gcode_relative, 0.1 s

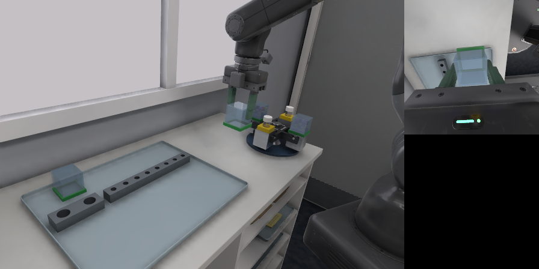R 447 160 1025, 0 0 -100, -92 -40 0, 53. Base. Camera -130 561 1264, 81 -41 -42, -41 -91 8

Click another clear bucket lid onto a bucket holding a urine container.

G91 G1 X10.9 Y-22.0 Z3.1 A0.0 B0.0 C0.0 S43.4
